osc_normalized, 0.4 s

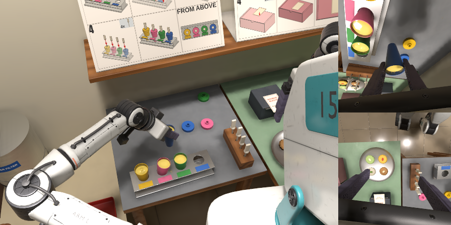R 422 -177 285, 0 0 -100, 0 100 0, 128. L 517 206 141, 35 -41 -84, 77 64 0, 45. Base. Camera -87 225 932, 66 -2 -75, -9 -99 -5

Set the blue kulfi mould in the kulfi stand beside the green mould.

[0.000, 0.000, 0.000, 0.000, 0.000, 0.000, -1.00, -0.195, -0.392, 0.004, 0.000, 0.000, 0.000, 0.45, 0.000, 0.000, 0.000]
